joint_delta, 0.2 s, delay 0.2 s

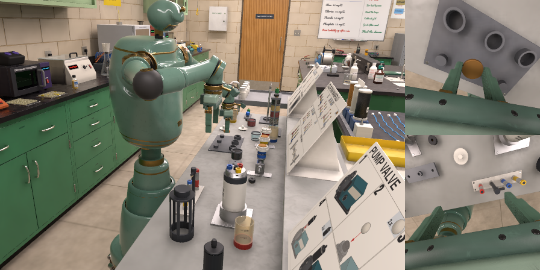R joints 93 64 -83 130 131 -116 104, 360 -258 277, 0 0 -100, 0 -100 0, 110. L joints 37 65 -61 125 88 -100 100, 327 295 79, 0 1 -100, 23 -97 -1, 36. Torso joints 383. Base. Camera 602 -1400 645, -22 92 -33, 97 25 3

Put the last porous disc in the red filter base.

L636417507403642372474490 B500500500
